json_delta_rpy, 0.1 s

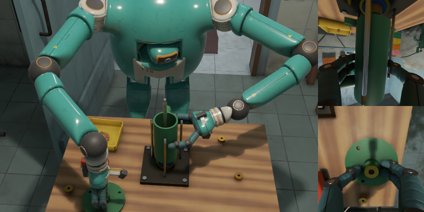R 631 -187 26, 0 0 -100, 100 -7 -1, 45, tips 0 -32 145, 12 30 146, -12 31 147. L 500 20 150, 23 -94 -25, 97 24 -1, 67, tips 0 43 145, 12 -40 146, -12 -42 147. Base. Camera 1347 -26 1049, -74 1 -67, 3 100 -1

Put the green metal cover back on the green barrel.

{"left": {"position": {"x": -0.8, "y": 0.1, "z": -8.2}, "grip": 0.41}}
